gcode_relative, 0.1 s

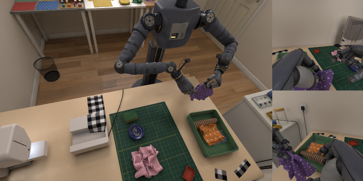R 492 -21 991, 4 65 -76, 99 6 11, 44, tips 15 6 124, 15 87 125, 7 44 75, -10 41 66, -22 39 59. L 493 73 1001, 1 -77 -64, -98 13 -17, 0, tips 13 -40 124, 16 -54 126, 6 -45 62, -10 -43 56, -22 -42 51. Base. Camera 874 -573 1677, -54 23 -81, 28 96 8

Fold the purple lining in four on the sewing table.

T1 G91 G1 X0.2 Y-3.0 Z-4.6 A1.3 B0.5 C0.0 S44.3
T2 G91 G1 X-0.3 Y-0.3 Z1.6 A-0.8 B0.3 C-0.4 S0.0
